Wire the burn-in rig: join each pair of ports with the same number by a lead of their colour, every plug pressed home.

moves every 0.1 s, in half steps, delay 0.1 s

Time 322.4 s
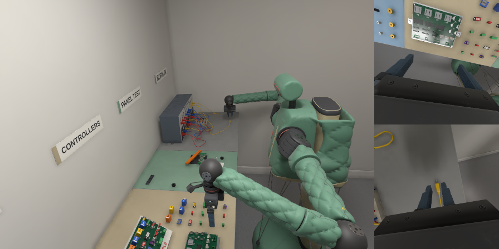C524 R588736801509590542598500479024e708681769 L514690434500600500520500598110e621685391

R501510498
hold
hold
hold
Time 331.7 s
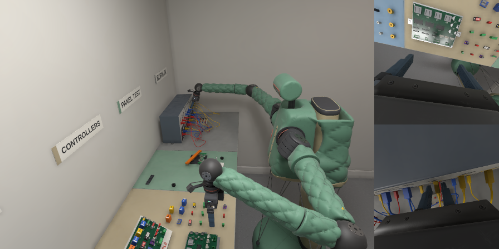C524 R493708817458590509520500598024e638667779 L514690434500600500520500598110e622685391

R504494501
R508482498
R516468494e500486500
R520454477
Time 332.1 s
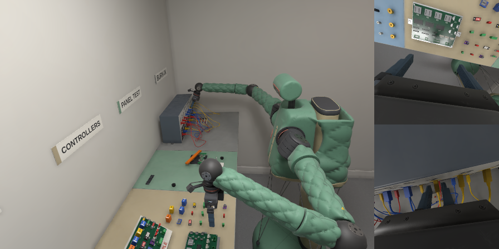C524 R495705816458590509520500598024e640666779 L514690434500600500520500598110e621685391

R524450458
R519458433501500503500
R513472417501500506516
R507486408501500506500
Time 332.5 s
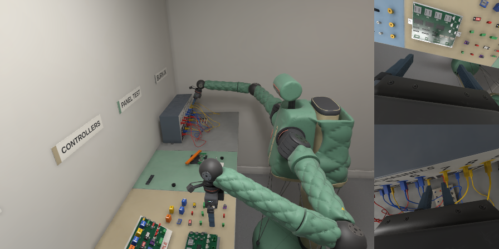C524 R498697804456589510521500598024e646665779 L514690434500600500520500598110e621685391

R504492401501498506500
R504494401499498504500
R504494408499500504500e507496500
R504494418499500504500
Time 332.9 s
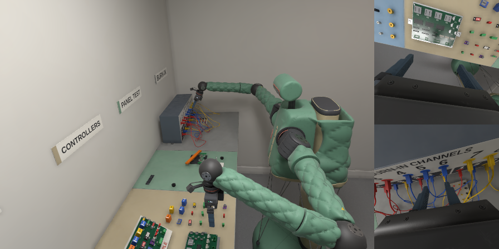C524 R498696784453588510520500598040e650666780 L514690434500600500520500598110e621685391

R503494435499500504500
R501498455
R501498474
R502498487
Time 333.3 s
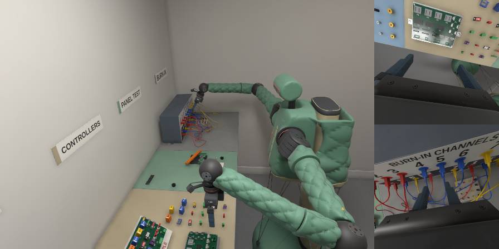C524 R499695773451587510520500598040e650666780 L514690434500600500520500598110e621685391

hold
hold
hold
R496496488500500500486
R486494471
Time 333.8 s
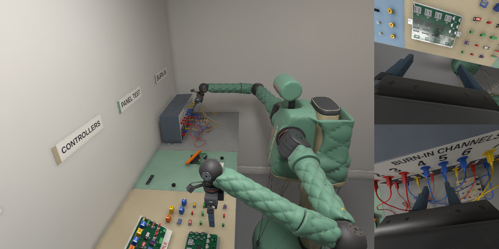C524 R498695772451587510520500598040e649666780 L514690434500600500520500598110e621685391

R470492444501500498500
R461490425499500497500
R456488415499500494500e427474490
R457490420
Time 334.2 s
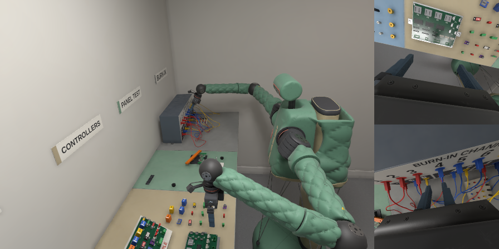C524 R490694758453588510520500598026e639663779 L514690434500600500520500598110e621685391

R461500440499500497500
R469516464
R478520485
R491514499
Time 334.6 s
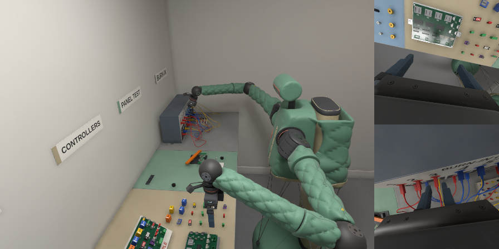C524 R483696749455589510521500598026e629661777 L513690434500600500520500598110e621685391

R499506502
R502500501
hold
hold
hold
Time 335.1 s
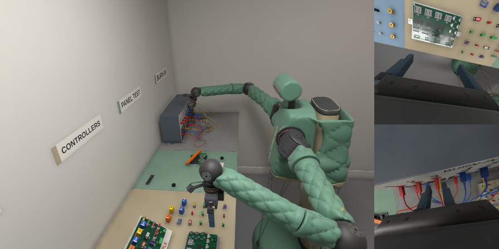C524 R482698748455589510520500598026e629661777 L514690434500600500520500598110e621685391

hold
R503498502
R502500504
hold
R503498502
hold
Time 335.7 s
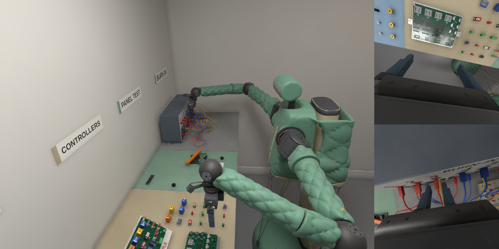C524 R482698749455589510520500598026e629661777 L514690434500600500520500598110e621685391

hold
R496508502
R491518503
R489524502
R491526503
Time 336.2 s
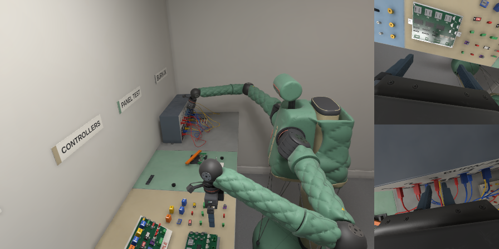C524 R480701749455589510520500598026e627662777 L514690434500600500520500598110e621685391

R496526502
R501524503
R503518502
R503514502
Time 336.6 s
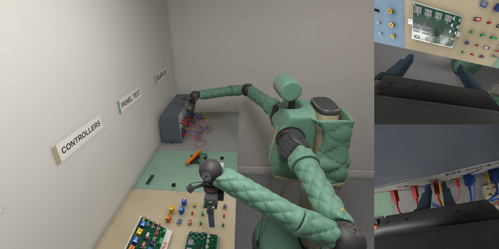C524 R479707749455589510520500598026e627664777 L514690434500600500520500598110e621685391

hold
R502502501
R502498501500500500474
hold
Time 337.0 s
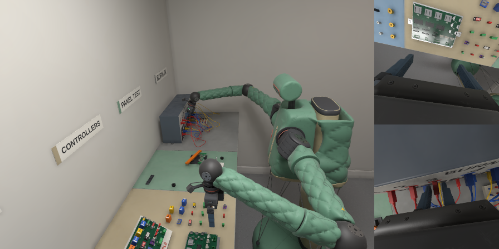C524 R479708749455589510520500598026e627664777 L514690434500600500520500598110e621685391

hold
hold
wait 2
R498498503
R493500503501500503500
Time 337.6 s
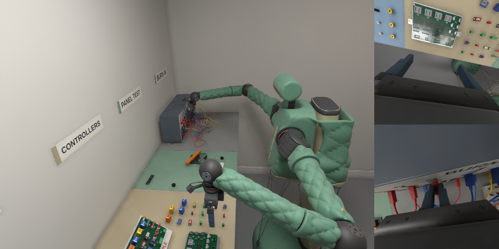C524 R479708749455589509520500598012e627664777 L514690434500600500520500598110e621685391

R488502504501500506500
R485502504
R487502505501500506500
hold
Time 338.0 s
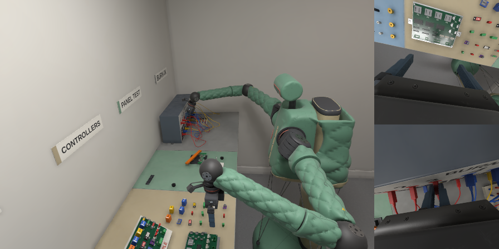C524 R479708749454588510520500598012e626665776 L514690434500600500520500598110e621685391

R497500505501500503500e494494498
R505498503499500497500
R506498502
hold
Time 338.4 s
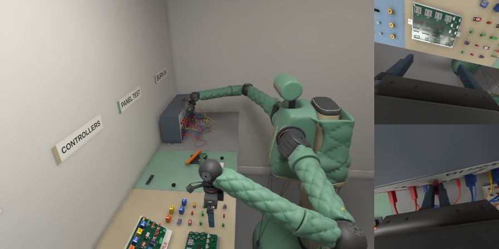C524 R479708749455589509520500598012e626663776 L513690434500600500520500598110e621685391

hold
R504498501500500500512
hold
hold
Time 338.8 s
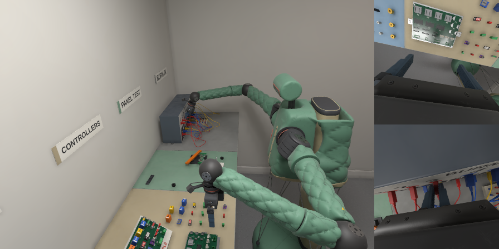C524 R479708749455589510520500598012e626663776 L514690434500600500520500598110e622685391

hold
R504494501
R510482500
R518468495
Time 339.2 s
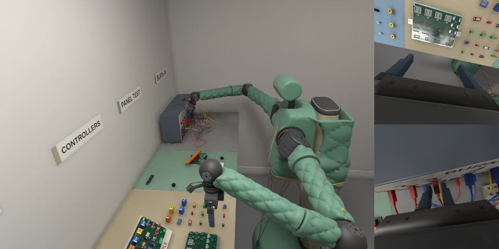C524 R480707749455589510520500598024e627663777 L514690434500600500520500598110e622685391

R534454485
R548448472
R562450455
R570460439500500500520
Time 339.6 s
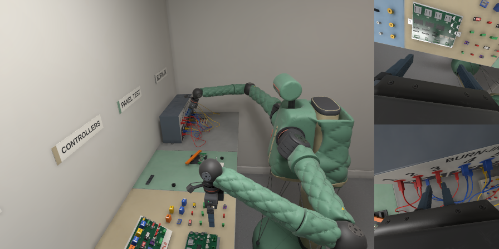C524 R489697743455589510520500598024e634662778 L514690434500600500520500598110e622685391

R573474428e527494503
R574484419498500499500e521494502
R569498412498500496500e507496500
R565510404497500493500e496498499
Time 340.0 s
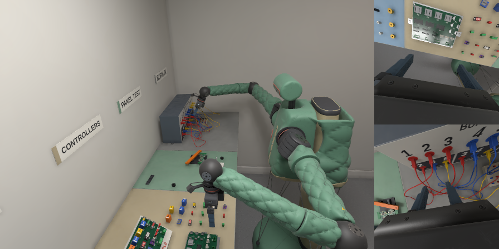C524 R504693726456589510521500598044e640662779 L514690434500600500520500598110e621685391

R556522403497498493500e483494496
R550532401498498492500
R547536402497500491500
R547540399497500491500
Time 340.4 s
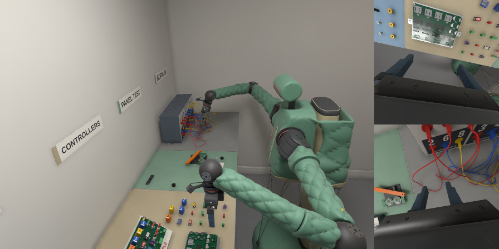C524 R515700705461592508520500598044e636661778 L514690434500600500520500598110e621685391

R547542399497500491500
R545540398498500489500e436488488
R546540400498500489500
R546538400497498491500
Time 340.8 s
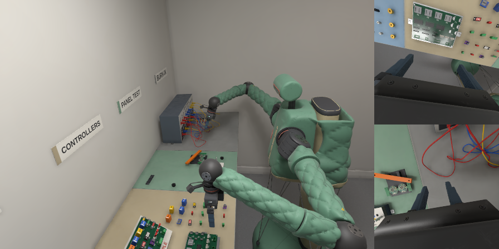C524 R524708684467594508521499598044e624659775 L514690434500600500520500598110e621685391

R544540402497498491500
R544538402497500491500e414494471
R546538400497500491500e406492463
R544538402498500492500e403496461
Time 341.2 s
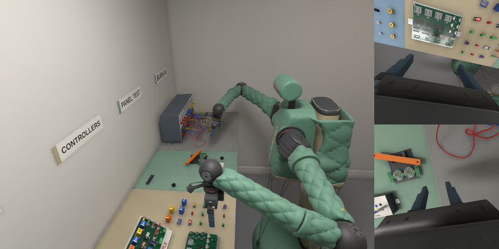C524 R533717662474596506520500598044e607658770 L514690434500600500520500598110e621685391

R544538402498500492500e398504455
R544538407497500491500e399506449
R542540410497500491500e400510444
R537542421497500493500e408516443
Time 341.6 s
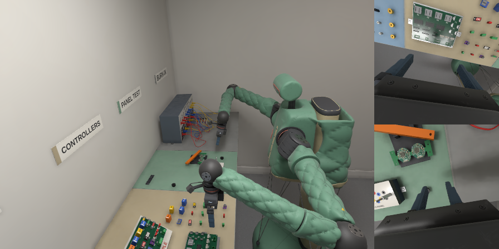C524 R541726642480598505521499598044e586659760 L513690434500600500520500598110e621685391

R529546440499498494500e427524455
R521544461498498496500e452526470
R512534482
R506524494
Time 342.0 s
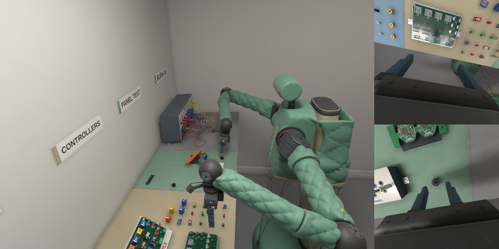C524 R546735632483598504520500598044e576663753 L514690434500600500520500598110e621685391

R502510501
hold
hold
R502498501
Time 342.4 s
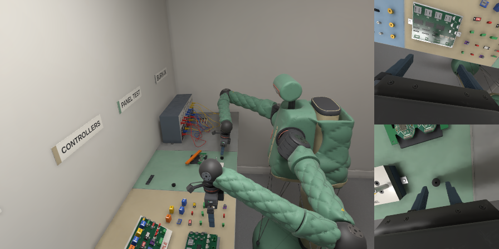C524 R546737632483598504520500598044e575664753 L514690434500600500520500598110e621685391

R502500501
R500510500
R498522499
R498532499
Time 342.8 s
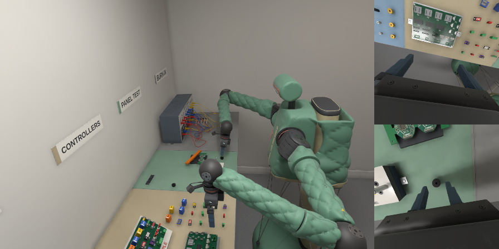C524 R545739632483598504520500598044e575666753 L514690434500600500520500598110e621685391

R498538499
R500534500
R502528501
R502522501e493514496
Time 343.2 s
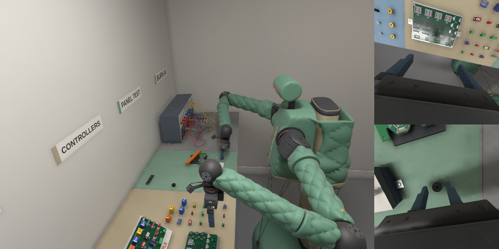C524 R545747632483598504520500598044e573671752 L514690434500600500520500598110e621685391

R502516501e493508496
Re495504497
R502500501
hold
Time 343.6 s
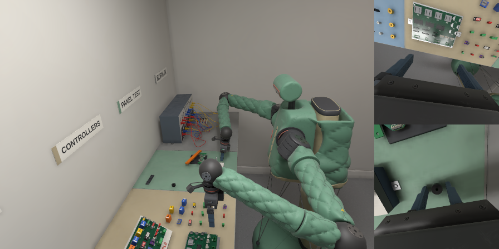C524 R545749631483598504520500598044e573672752 L514690434500600500520500598110e621686391

hold
R502498501500500500460
R503498502500500500460
R503498502500500500460
R502498501500500500465
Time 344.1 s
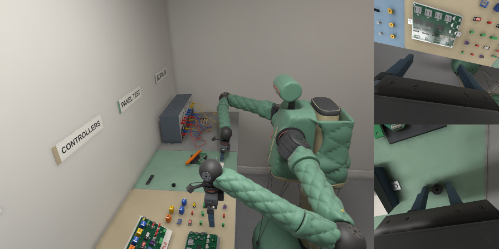C524 R545749632483598504520500598025e573672752 L514690434500600500520500598110e621686391

hold
R502498501
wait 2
R502482501
R502462501
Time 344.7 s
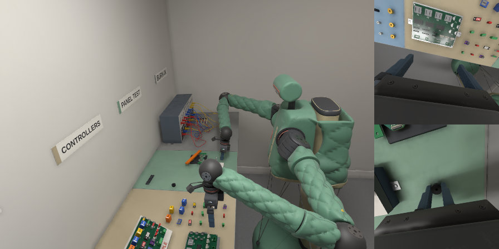C524 R545749631483598504520500598023e573671752 L514690434500600500520500598110e621686391

R502436501
R503418502e507450504
R503406509e516438508
R503408521
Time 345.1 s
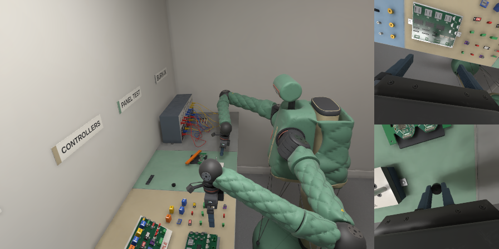C524 R544735632483598504520500598023e576661753 L514690434500600500520500598110e621685391

R501430552
R500456582
R499476605
R499490613e619512563
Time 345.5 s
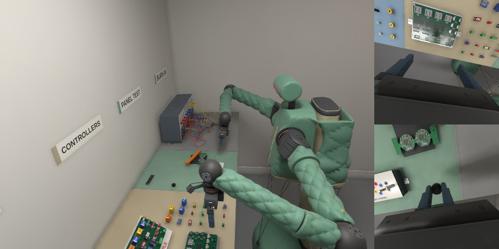C524 R544722644483598503520500598023e595658764 L514690434500600500520500598110e621685391

R499498615e620516555
R500498611e617520548
R500500614e619524542
R499498613e611522532
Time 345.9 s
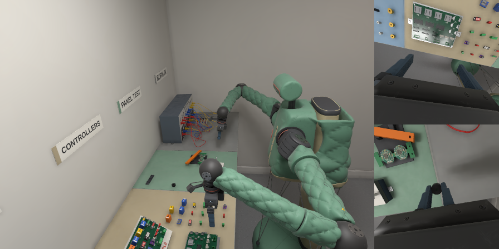C524 R544722668483598503519500598023e621662775 L514690434500600500520500598110e621685391

R499498615e607520524
R499498615e600518517
R499498613
R499498613
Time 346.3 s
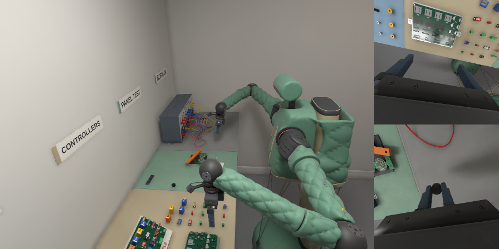C524 R543722692483598503519500598023e645667779 L514690434500600500520500598110e621685391

R499498615
R500498614
R499498613
R499500613
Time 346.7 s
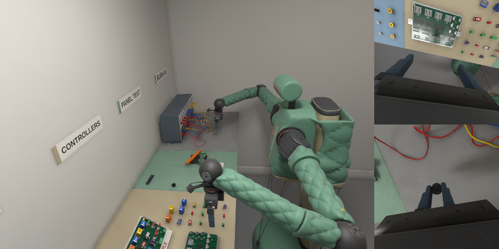C524 R543722716483598503519500598023e662671780 L514690434500600500520500598110e621685391

R499500613
R500498614
R500500611
R500508604
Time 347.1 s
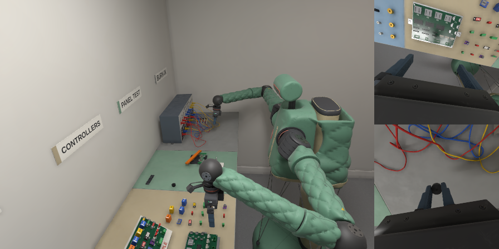C524 R543722740483598503519500598023e672673779 L514690434500600500520500598110e621685391

R501530585
R502554562
R501568534
R499568512
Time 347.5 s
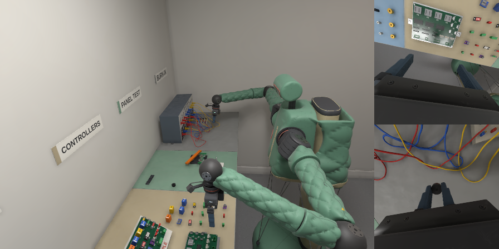C524 R542730757483598503520500598023e676675779 L514690434500600500520500598110e621685391

R502562501
R503554499
R503544499
R501536498
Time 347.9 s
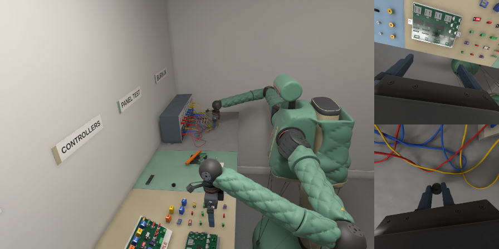C524 R542744757483598504520500598023e675676779 L514690434500600500520500598110e621685391

R501526498
R501518498
R503508499
R503502499500500500511
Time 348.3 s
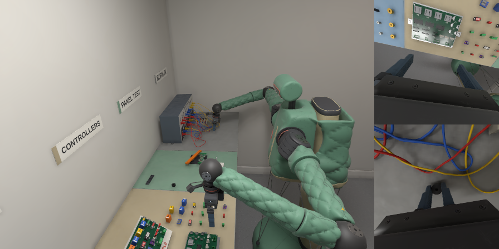C524 R542749757483598504520500598023e674676779 L514690434500600500520500598110e621685391

hold
hold
hold
hold
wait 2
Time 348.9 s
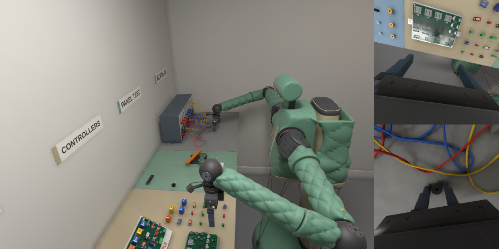C524 R542749757483598504520500598034e674676779 L514690434500600500520500598110e621685391

hold
R500496500
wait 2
R503498499
hold
R503496499
R502480501
R502462501
